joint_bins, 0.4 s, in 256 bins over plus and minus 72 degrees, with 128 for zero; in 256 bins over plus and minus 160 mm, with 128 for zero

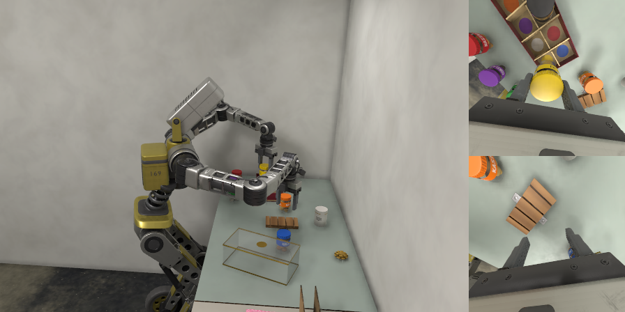R joints 85 45 -79 94 87 -97 11, 480 -221 133, 1 0 -100, 60 -80 0, 72. L joints 112 26 -111 86 111 -81 -95, 488 112 172, -1 0 -100, 51 -86 0, 56. Torso joints 318. Base. Camera -121 -1676 938, 23 91 -35, 97 -23 2

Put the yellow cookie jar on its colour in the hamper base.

128 128 128 128 128 128 128 168 124 128 127 129 125 131 129 106 128 128 128 128
